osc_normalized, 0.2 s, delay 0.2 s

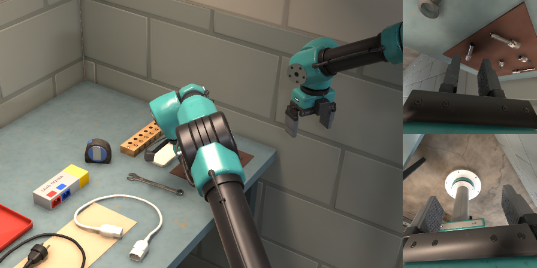R 601 -215 229, 0 0 -100, 0 -100 0, 94. L 772 8 57, -15 -39 -91, 93 -37 1, 30. Camera -441 638 1047, 74 -39 -55, -44 -90 4

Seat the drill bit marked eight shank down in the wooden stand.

[0.000, 0.000, 0.000, 0.000, 0.000, 0.000, -1.00, -0.015, -0.037, -0.089, 0.005, 0.017, -0.015, 0.35]
